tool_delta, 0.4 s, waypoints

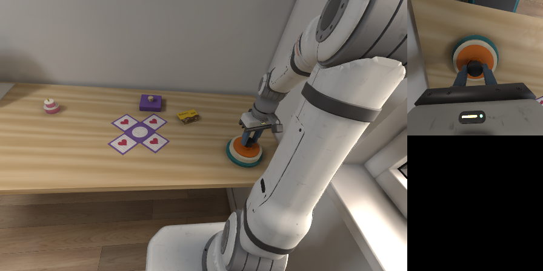R 240 507 499, 0 100 0, -94 0 -35, 35. Camera 579, 10 71 70, 99 -14 0

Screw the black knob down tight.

R500500500500500535490
